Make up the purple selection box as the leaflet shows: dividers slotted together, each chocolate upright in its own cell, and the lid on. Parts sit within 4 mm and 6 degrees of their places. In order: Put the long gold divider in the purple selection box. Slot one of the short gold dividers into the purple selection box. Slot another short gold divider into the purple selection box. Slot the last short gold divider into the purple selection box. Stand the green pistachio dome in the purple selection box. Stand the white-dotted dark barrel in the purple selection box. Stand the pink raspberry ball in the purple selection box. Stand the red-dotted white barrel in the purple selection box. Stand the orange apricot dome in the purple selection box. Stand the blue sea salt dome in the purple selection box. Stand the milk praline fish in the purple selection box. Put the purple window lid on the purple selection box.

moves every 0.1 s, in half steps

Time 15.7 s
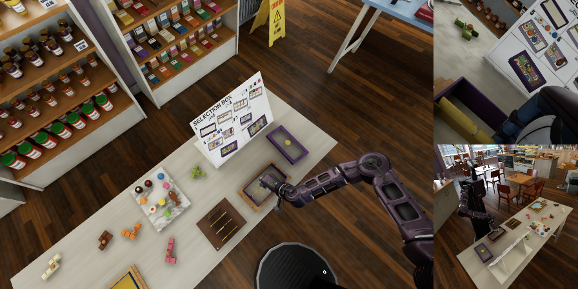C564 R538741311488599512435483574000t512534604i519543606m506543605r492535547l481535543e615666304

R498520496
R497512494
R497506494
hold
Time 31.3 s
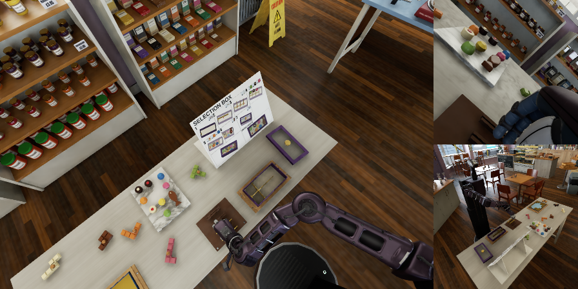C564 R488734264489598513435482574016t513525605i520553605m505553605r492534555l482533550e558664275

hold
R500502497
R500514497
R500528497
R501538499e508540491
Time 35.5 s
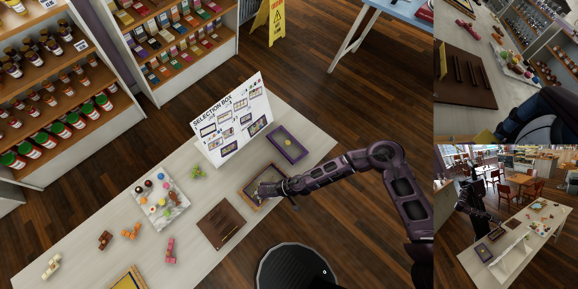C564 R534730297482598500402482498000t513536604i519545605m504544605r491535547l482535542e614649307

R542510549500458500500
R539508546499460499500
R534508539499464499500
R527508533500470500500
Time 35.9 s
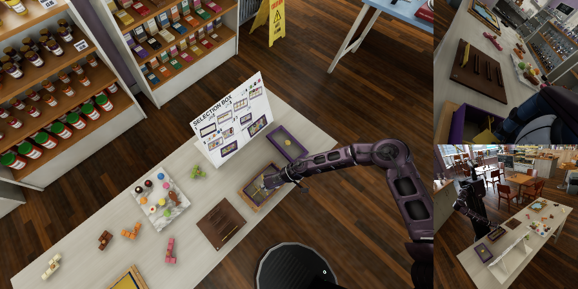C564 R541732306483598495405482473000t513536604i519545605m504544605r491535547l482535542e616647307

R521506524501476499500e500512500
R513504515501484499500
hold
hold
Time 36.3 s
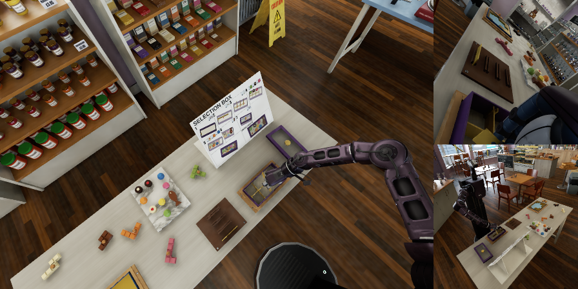C564 R544733309484599494408483465000t513536604i519545605m504544605r491535547l482535542e617648307

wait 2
Rt503528485r500501500
R500504497499498499500
R500514497500492494500
R501518499500486494500
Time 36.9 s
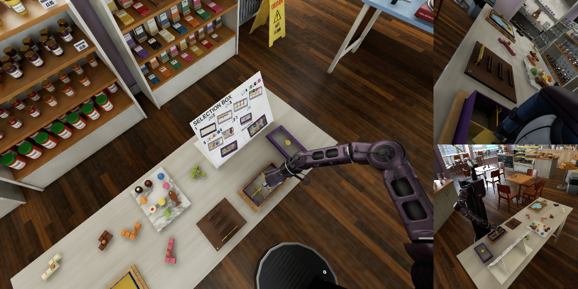C564 R544735309486599493409484462000t512536604i519544605m504544605r492536547l482535542e615649307

R503516500501478496500e486522498
R504508501501472499500e491526498
R507504501501466499500e493526496
R504502501501466499500
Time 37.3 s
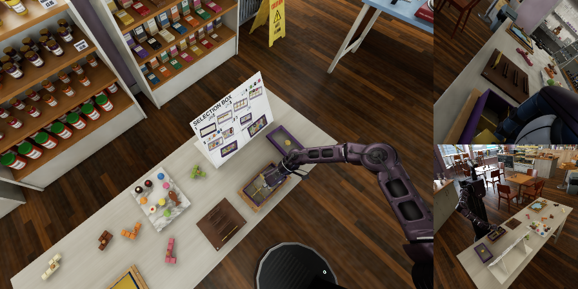C564 R545736310488599491416486448000t512536604i519544605m504544605r492536547l482535542e613653307

R504502501501468499500
R501500501500474500500
R503500500500480500500
R503504500500488500500
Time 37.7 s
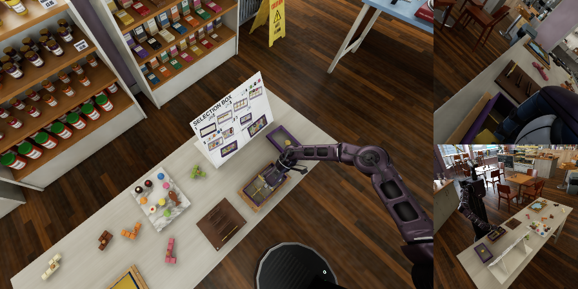C564 R545737310491599490428486432000t512536604i519544605m504544605r492536547l482535542e609655306

R501508499
R500514497
R500516497t502528485
R500518497
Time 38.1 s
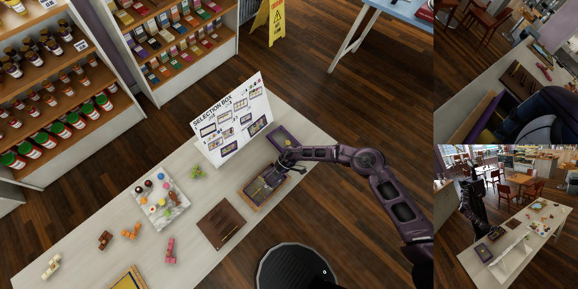C564 R546740310491599489429486431000t512536604i519544605m504544605r492536547l482535542e607658306

R500518497
R501520496
R500518497
R500514497
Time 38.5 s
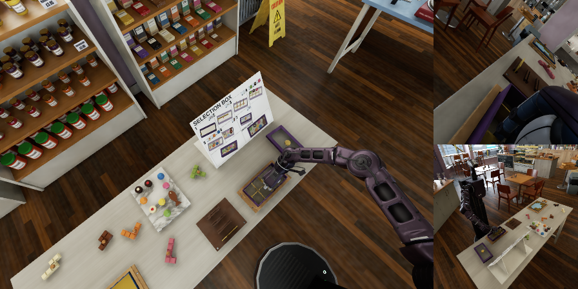C564 R546744310491599489429486431000t512536604i519544605m504544605r492536547l482535542e606661305

R500508497
hold
hold
Rt501522490i497487494m500490495
Rt500508497i499496498m500497498
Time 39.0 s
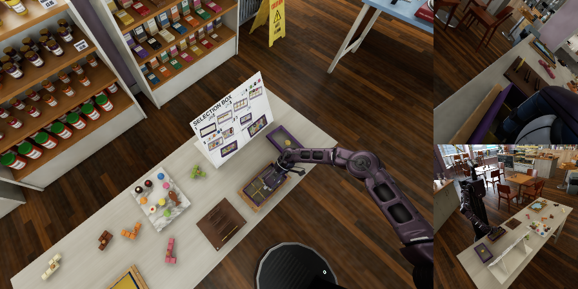C564 R546744310491599489429486431000t512536604i517545605m503544605r492536547l482535542e606661305

Rt500499500i502501500m500501500
Rt501497500i503503500m500503500
Rt501495500i501504500m500505500
Rt501491500i500508500m500509500r500498502l500499503
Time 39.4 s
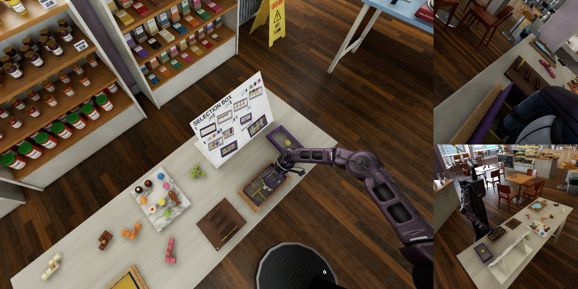C564 R546744310491599489429486431001t512533604i519547605m503547605r492536547l482535542e606662304

Ri501506500m502506500r500499503
Rt500496500i501503500r500498505l501498505
R500494497t500499500r500500504l500499502
R500482497r500500502l500500501
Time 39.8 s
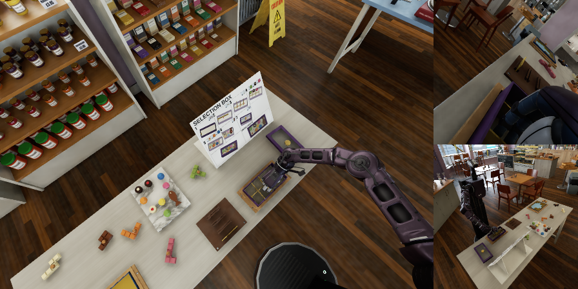C564 R546744310491599489429486431015t512525604i520553605m504553605r492534552l482533547e606662305

R500464497m501500501r500500502l500500501
R493444493500504500500
R484434488500512500500r500500502e529456510
R468442476500524500500l500500501e527466509
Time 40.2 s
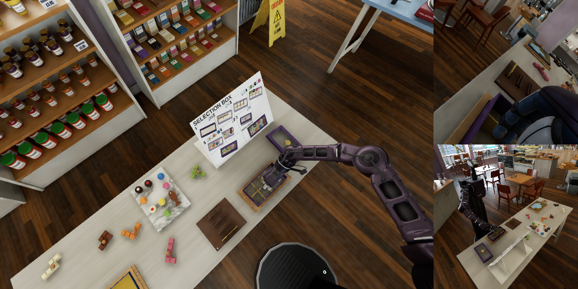C564 R544735309490599490426486434015t512525604i520553605m505554606r492534554l482533548e609655306

R455460467500534500500r500500501l500500501
R446478459499540501500l500500501
R444488457500542503500l501500501
R446492456500542503500
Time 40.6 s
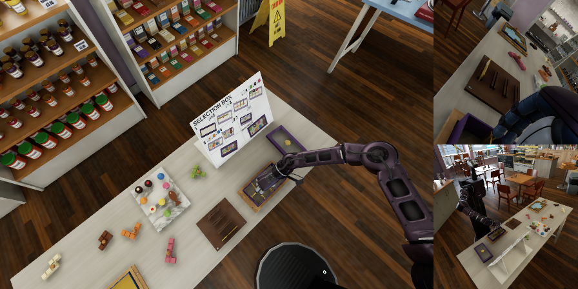C564 R535730303488599492413486454015t512525604i520553605m505553606r492534555l482533549e610650307

R446494456501542501500
R448496453500542500500l500500501
R450498451499542501500
R451498453500542503500
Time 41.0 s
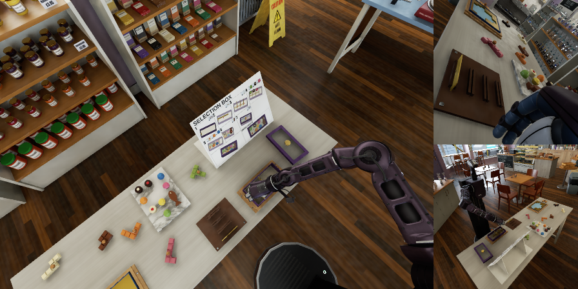C564 R524729295486599496403485480015t512525604i520553605m505553606r492534555l482533550e601644305

R452500451501542501500
R454500450501542501500e438490479
R455502448501542501500e444508479
R456504447501542501500e452528481
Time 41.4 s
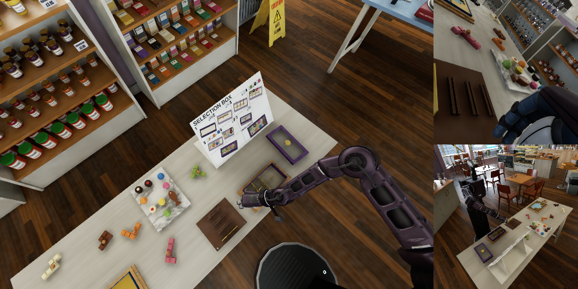C564 R515730286484599500402484508015t512525604i520553605m505553606r492534555l482533550e589642302

R458504445501542501500e458538481
R459506444501542501500e456552477
R459506444501542501500e459560474
R459508444501542501500e447554463
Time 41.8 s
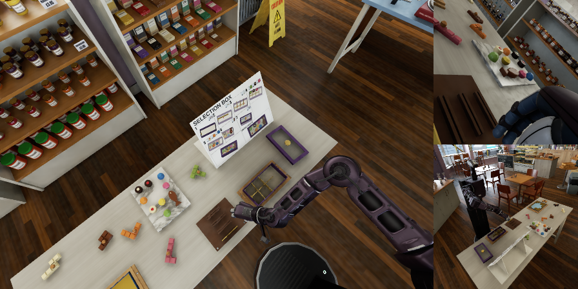C564 R507731276484599505408484535015t512525604i520553605m505553606r492534555l482533550e580651297

R460508442501542501500
R460510442501542501500e425528440
R462508441503542500500
R463508445503538500500
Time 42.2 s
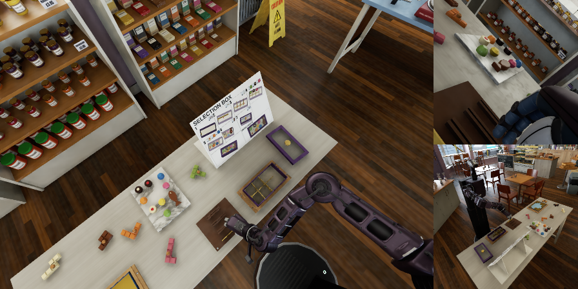C564 R499733266486599510421483559015t512525604i520553605m505553606r492534555l482533550e567658287

R471508449500534500500
R478508461500526500500
R486504471501520501500
R492502482
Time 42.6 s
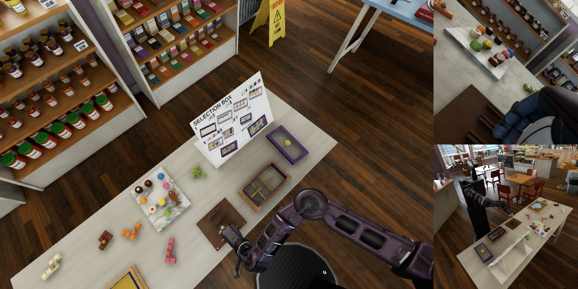C564 R495734258489599512434483573015t512525604i520553605m505553606r492534555l482533550e559663277

hold
hold
R500500500500500500500
hold
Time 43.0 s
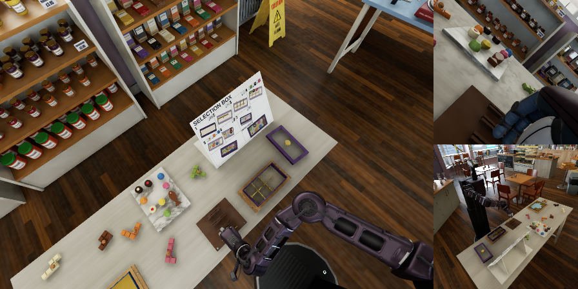C564 R494734257488598513435483574015t512525604i520553605m505553606r492534555l482533550e559664276

hold
R501514499
R501530499
R501540499500502500500e507538490
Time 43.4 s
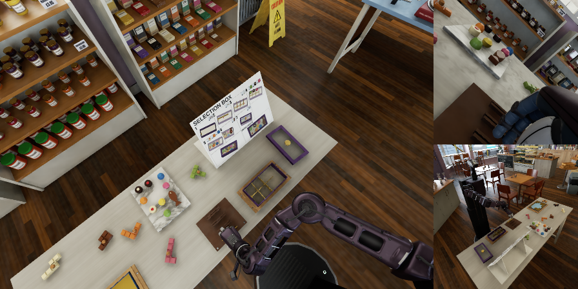C564 R494737257489599513435483574015t512525604i520553605m505553606r492534555l482533550e559666275

R500536497e509540490
R500534497e509538490
R501528499e510532492
R501518499
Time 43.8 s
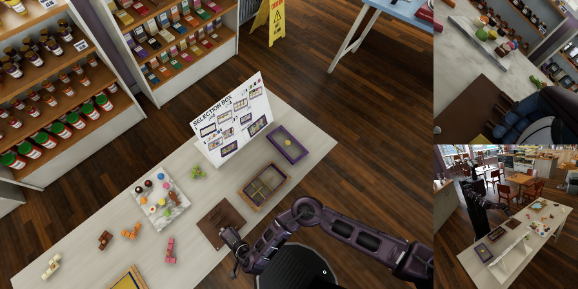C564 R494744257489599513436483575015t512525604i520553605m505553606r492534555l482533550e560673273

hold
hold
hold
Rt500505500i500495500m500494500
hold
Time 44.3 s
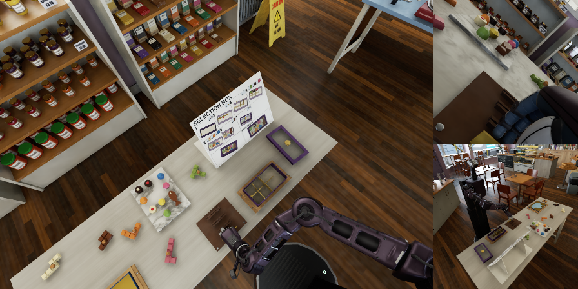C564 R494745257489599513436483575013t512526604i520552605m505552606r492534555l482533550e561674273

Rt500505500i500494500m500494499
Rt500505500i500494500m500494499
Rt500504500i500494500m500494500
Rt500505500i500495500
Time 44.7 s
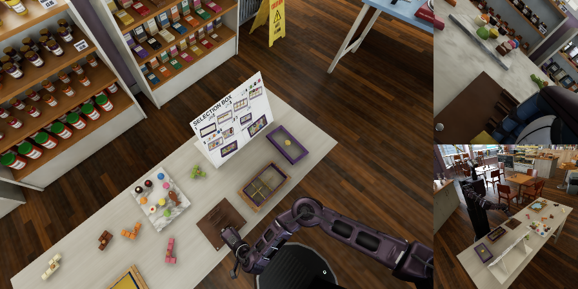C564 R494745257489599513436483575001t513532605i520546606m506545605r492534555l482533550e561674273

Rt501506498i499497499m500498499
Rt502518492i497492496m499493495r500500498l500500498
Rt504527485i496488493m498488491
Rt504530484i497488493m498487492r500500498l501500498
